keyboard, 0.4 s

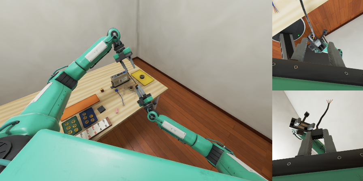R 13 465 433, -48 -41 78, -49 86 15, 25. L -41 362 523, 44 84 -30, 89 -44 9, 46. Camera 684, 0 75 66, 100 0 0

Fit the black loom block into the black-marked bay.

R> r11 w4 k3 q6 j15 x25 L> d3 r5 s12 k2 e2 l2
